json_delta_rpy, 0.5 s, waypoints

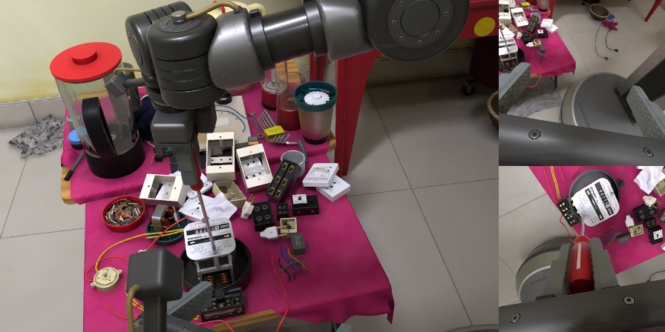R 447 -308 286, 0 0 -100, -19 -98 0, 20. L 369 46 428, -45 -74 -49, -87 50 5, 110. Camera 371 296 808, -1 -75 -66, -99 8 -9

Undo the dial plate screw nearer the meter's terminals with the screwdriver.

{"right": {"position": {"x": -1.0, "y": 0.5, "z": -0.6}, "rotation": {"roll": 0.1, "pitch": -0.1, "yaw": 0.0}, "grip": 0.00}, "left": {"position": {"x": 0.2, "y": -0.2, "z": -0.1}}}
